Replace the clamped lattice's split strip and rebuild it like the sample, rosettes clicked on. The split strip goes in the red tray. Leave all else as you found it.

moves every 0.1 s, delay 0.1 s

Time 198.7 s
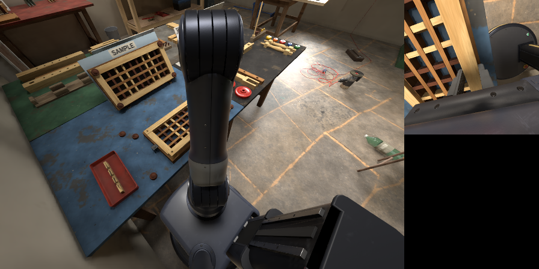C556 R501654367500600500574500432031e503532312 E454556

hold
R500499499500501500500
R500499499500502500500
R500500499
R500502500500499500500
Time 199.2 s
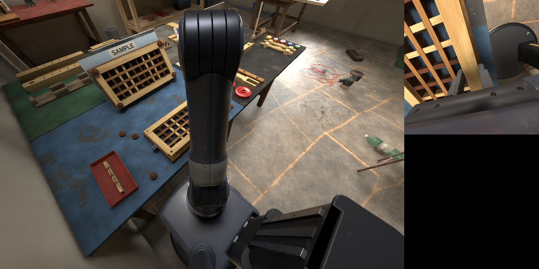C556 R501654367500600500573500431031e503531312 E454556

R500504500
R500504500500499500500
R500505499
R501505499
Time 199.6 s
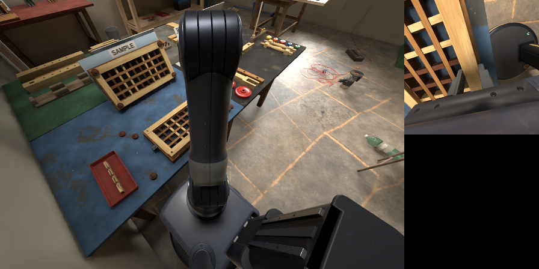C556 R501656367500600500573500432031e503532313 E454556

R501505499
R501505499
R500505499
R500505499
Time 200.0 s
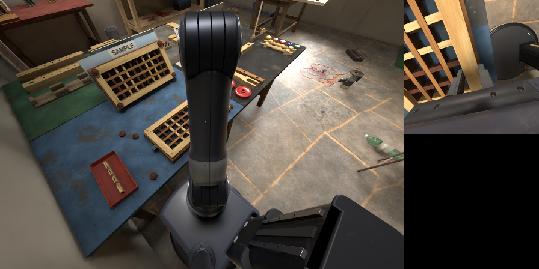C556 R501658367500600500573500432031e503533315 E454556

R500504499
hold
hold
R500501500500500500514
R500500500
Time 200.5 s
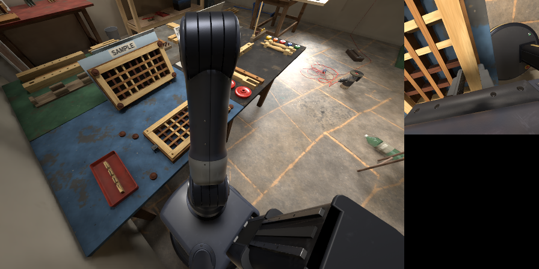C556 R501659367500600500573500432031e503533317 E454556

hold
hold
hold
R500498499
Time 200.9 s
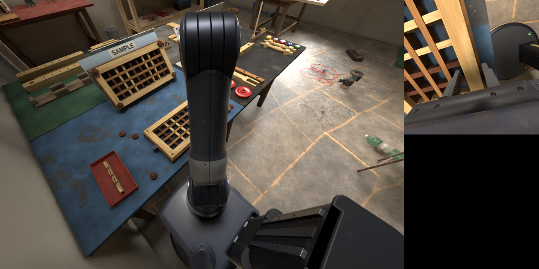C556 R501659367500600500573500432045e503533317 E454556

R500489499
R497480496500500500504
R486481484
R474487470
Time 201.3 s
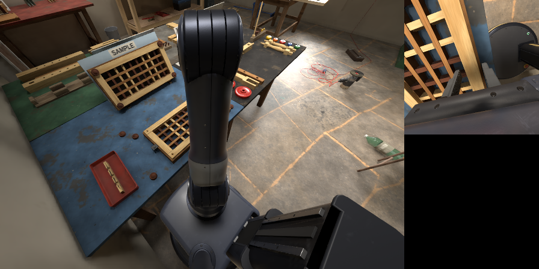C556 R499654366500600500573500432049e503531312 E454556

R466493463
R464497461
R464499460
R464500460
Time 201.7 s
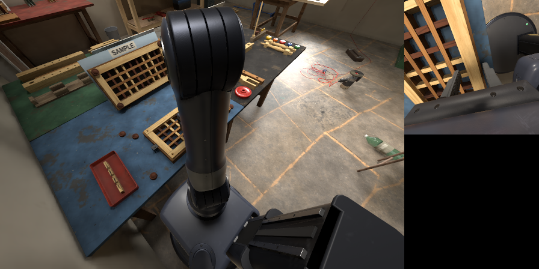C556 R485651350500600500573500432049e500528299 E454556

R464500460
R464500460
R464500460
R464500460
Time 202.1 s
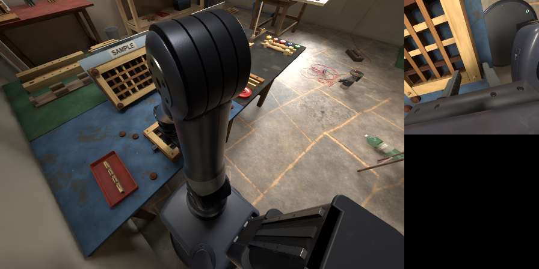C556 R469651332500600500573500432049e499526290 E454556

R464500460
R464501461
R465504463
R467508465
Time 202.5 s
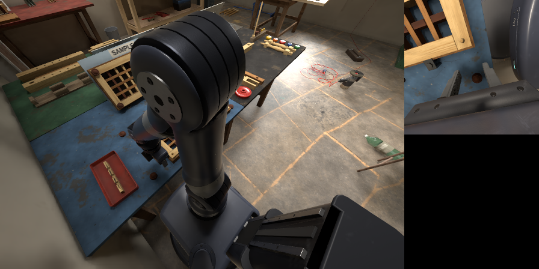C556 R453652315500600500573500432049e497526286 E454556

R477513474
R487515486
R494510494
R498503498500500501500
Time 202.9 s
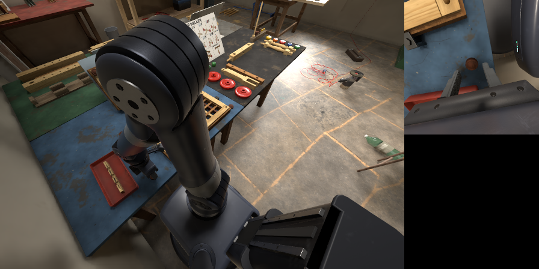C556 R444657305500600500573500432049e488528288 E454556

hold
hold
R500508501
R500515501
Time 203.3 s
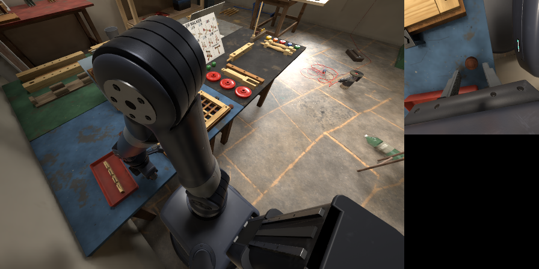C556 R444658305499600500573501432049e487528288 E454556

R500518501
R501518500
R501514500
R501509500
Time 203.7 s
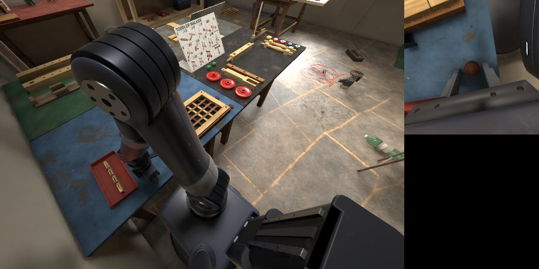C556 R444666305499600500573500432049e479530291 E454556

hold
hold
R500500500500500500470
hold
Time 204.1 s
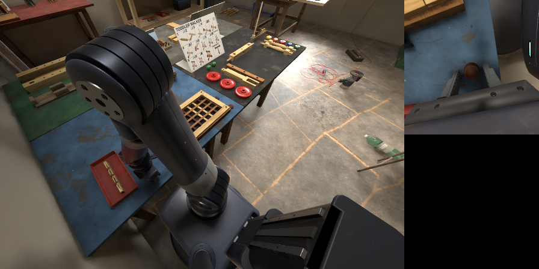C556 R444667305499600500573501432049e476531293 E454556

hold
hold
hold
hold
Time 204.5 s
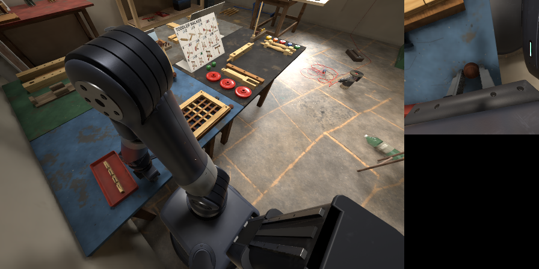C556 R444667305499600500573501432033e476531293 E454556

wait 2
R501489501
R502477501
R505466505
R509461510
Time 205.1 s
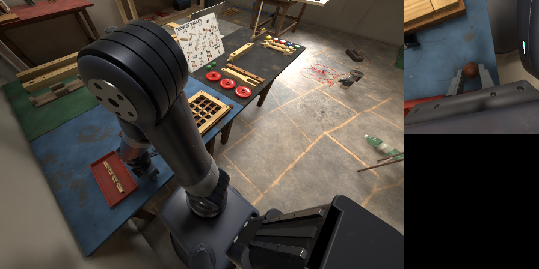C556 R444661306499600500573501432033e481529290 E454556

R517466519
R524475527
R529486533
R531496535
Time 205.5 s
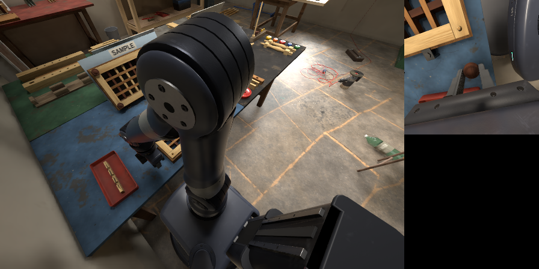C556 R452647315499600500573501432033e499526284 E454556

R529505533
R525509529
R516512518
R507514508
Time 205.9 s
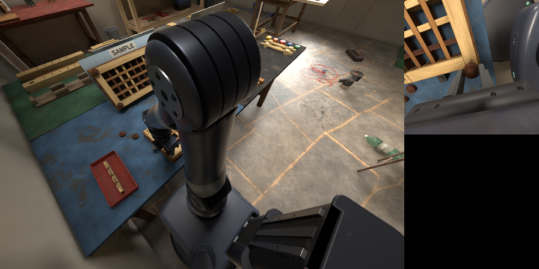C556 R464649328499600500573501432033e500526286 E454556

R502510502
hold
hold
hold
hold
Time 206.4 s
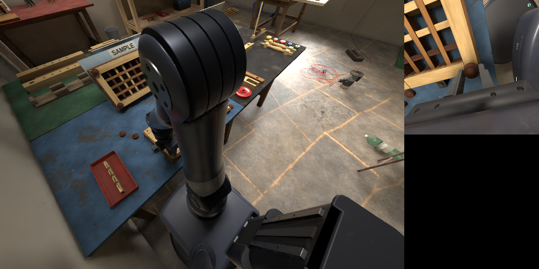C556 R465653329499600500573501432033e497527290 E454556

R501502500
R501503500
R501504500
R500504500
R500504500
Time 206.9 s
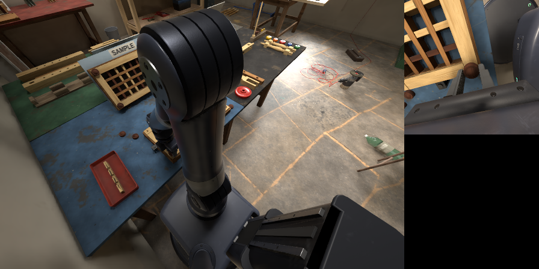C556 R465654329499600500573501432033e497527291 E454556

R500504500
R501505500
R501505500
R500504500
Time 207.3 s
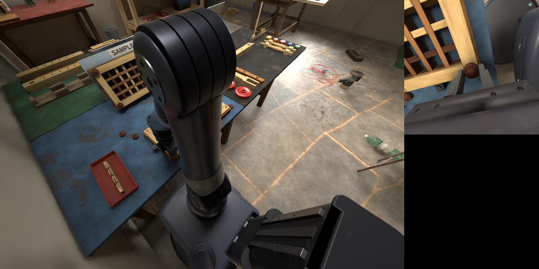C556 R465656329500600500573501432033e495527292 E454556

R500504500
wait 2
R500501500
R500500500
R501499500
hold
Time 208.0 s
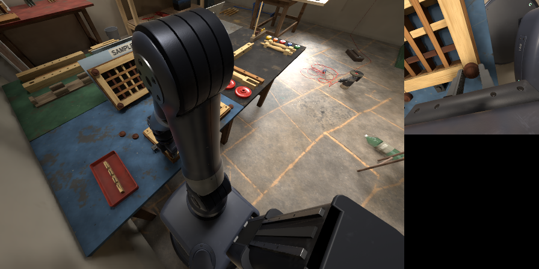C556 R465656329500600500573501432033e495527293 E454556

hold
R500500500
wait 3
R500500500500500500514
R501500500500500500508
R501500500500500501500
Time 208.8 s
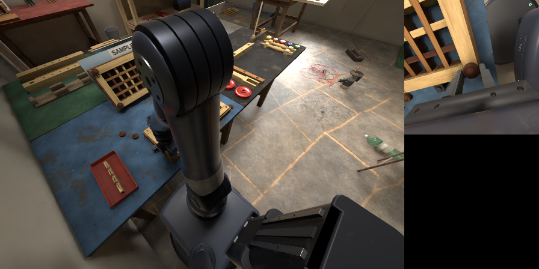C556 R465656329500600500573500432040e495527293 E454556

hold
R500499500500500500509
hold
hold
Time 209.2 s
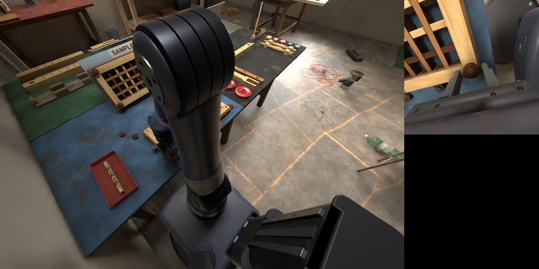C556 R465656329499600500573501432049e495527293 E454556

hold
R500496500
R500485500
R494478504
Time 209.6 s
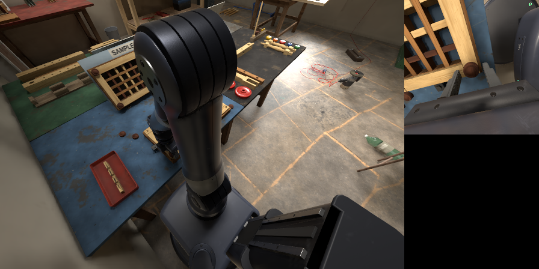C556 R465655329499600500573501432050e496527292 E454556

R481480512
R468487519
R459494523
R456498525
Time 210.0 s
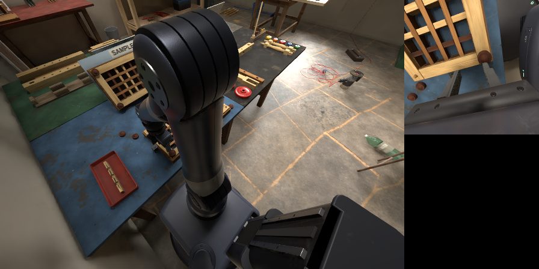C556 R455647335499600500573501432050e496527291 E454556

R455500526
R455500525
R456500525
R456500525
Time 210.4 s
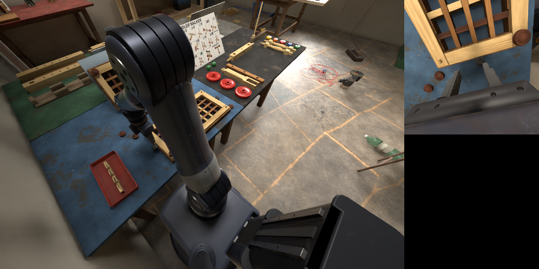C556 R435647346500600500573500432050e483531302 E454556

R457501525
R459506524
R462514522
R470520517
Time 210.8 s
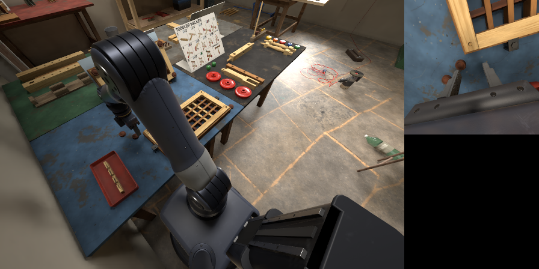C556 R416649357500600500573500432050e470539311 E454556

R483521509
R494517503
R499509501
hold
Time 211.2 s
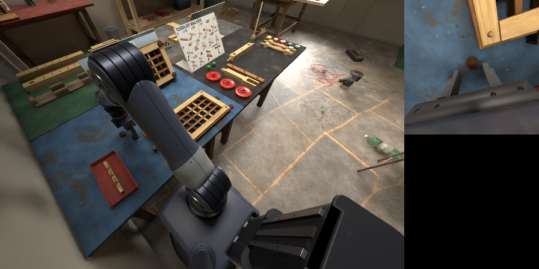C556 R409657360500600500573500432050e461546317 E454556

hold
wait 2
R502499499
hold
hold
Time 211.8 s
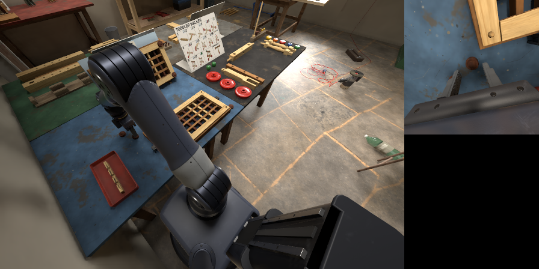C556 R410657360499600500573501432050e461546318 E454556

hold
R501507500
R501515500
R501518500
